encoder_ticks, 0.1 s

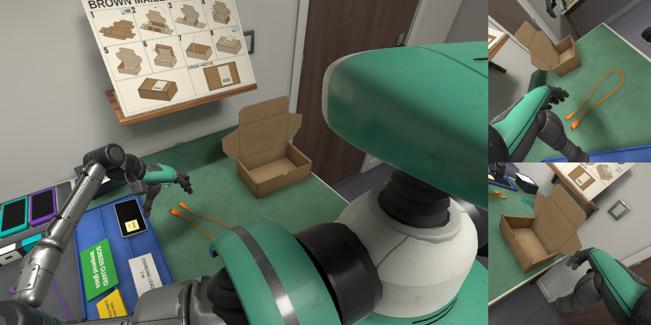R joints 79 95 -68 121 99 -46 -8, 465 -312 1024, 15 9 -98, 84 52 17, 66, tips 15 6 124, 24 87 126, 7 87 126, -10 40 66, -21 39 60. L joints 65 74 -56 106 108 -69 -46, 461 259 963, 0 1 -100, -32 95 1, 96, tips 15 20 118, 21 -108 123, 4 -106 125, -12 -107 121, -27 -95 107. Torso joints 251. Base. Camera -72 279 1502, 70 -32 -64, -43 -90 -2
2943,3127,1278,3422,3174,1523,1961,66,15,6,124,24,87,126,7,87,126,-10,40,66,-21,39,60,2790,2886,1416,3253,3277,1258,1530,96,15,20,118,21,-108,123,4,-106,125,-12,-107,121,-27,-95,107,251,0,0,2048

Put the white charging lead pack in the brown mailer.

2943,3127,1278,3422,3173,1523,1961,66,15,6,124,24,87,126,7,88,125,-10,40,66,-22,39,59,2760,2939,1420,3276,3313,1268,1474,96,15,13,122,21,-97,125,4,-95,125,-12,-94,122,-28,-91,108,251,0,0,2048
